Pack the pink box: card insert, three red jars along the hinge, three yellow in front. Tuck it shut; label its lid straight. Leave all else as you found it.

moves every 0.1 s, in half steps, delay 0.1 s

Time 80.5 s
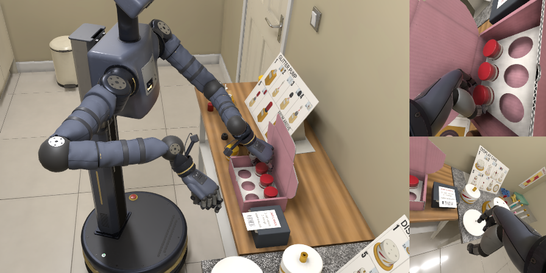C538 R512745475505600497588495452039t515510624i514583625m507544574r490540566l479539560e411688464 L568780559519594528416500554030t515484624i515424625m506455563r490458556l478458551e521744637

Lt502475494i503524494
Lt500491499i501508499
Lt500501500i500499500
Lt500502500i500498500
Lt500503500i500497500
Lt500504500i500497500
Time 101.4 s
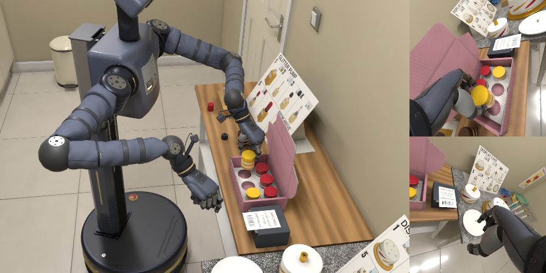C538 R512745475505600497588495452039t515510624i514583625m507544574r490540566l479539560e411688464 L553761549497600497421500562030t514484624i514424625m507455563r490457556l478458551e537718647

L507548466
L504532489
L502514500
hold
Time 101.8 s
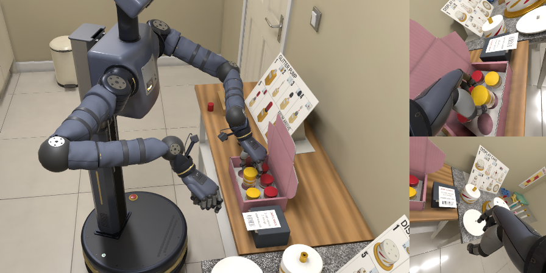C538 R512745475505600497588495452039t515510624i514583625m507544574r490540566l479539560e411688464 L554771540498600498422500562030t514484624i514424625m507455563r490457556l478458551e534722638

hold
hold
L498504500498500500500
L497510503
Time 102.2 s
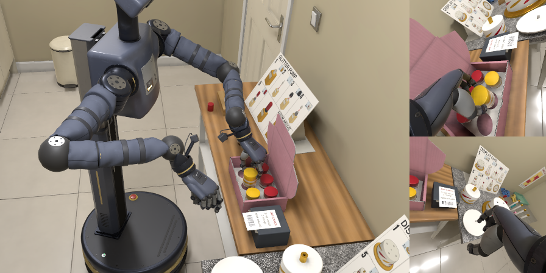C538 R512745475505600497588495452039t515510624i514583625m507544574r490540566l479539560e411688464 L555771540498600497422500562030t514484624i514424625m507455563r490457556l478458551e534723638

L497512503
L498512500
L500518500
L500526500
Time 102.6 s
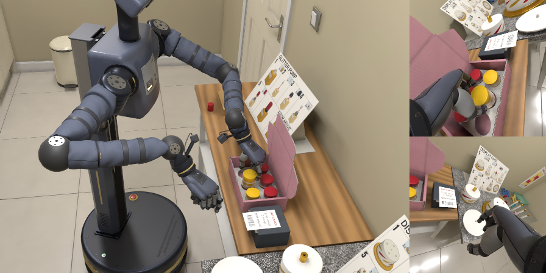C538 R512745475505600497588495452039t515510624i514583625m507544574r490540566l479539560e411688464 L554773540498600496422501562030t514484624i514424625m507455563r490457556l478458551e533724639

L500530500
L500530500
L500520500
hold
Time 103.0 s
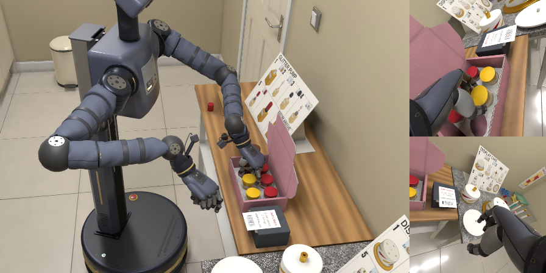C538 R512745475505600497588495452039t515510624i514583625m507544574r490540566l479539560e411688464 L554780540498600497422501562030t514484624i514424625m507455563r490457556l478458551e532727638

hold
hold
Lt500484497i503517497
Lt499500500i500501500
Lt500501500i500498500
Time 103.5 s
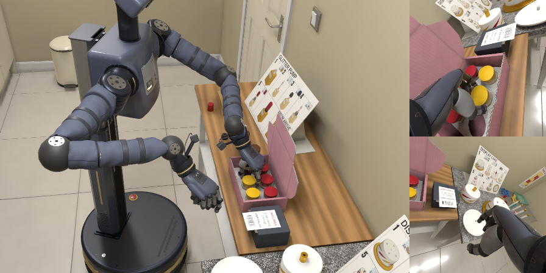C538 R512745475505600497588495452039t515510624i514583625m507544574r490540566l479539560e411688464 L554781540498600496422501562030t514484624i514424625m507455563r490457556l478458551e532728638

Lt501502500i500497500
Lt501503500i500497500
Lt500506500i500494500m500501503r500501502l500501501
Lt501504500i501495500m500501506r500504504l501502505
